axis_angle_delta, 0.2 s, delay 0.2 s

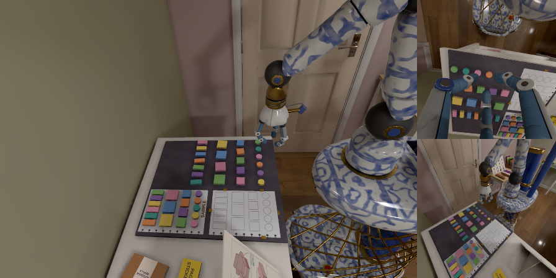R 369 -54 133, -1 -1 -100, 35 94 -1, 33, tips 0 -25 146, 21 12 147, -21 12 147. Base. Camera 473 565 715, 14 -72 -68, -99 -9 -11

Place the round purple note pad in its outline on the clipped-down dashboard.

position: 3.3 4.6 -6.1; rotation: 0.01 -0.09 -1.00 6.8; gripper: 3.4; index: 0.0 0.0 0.0; middle: 0.0 0.0 0.0
base: 0.0 0.0 0.0
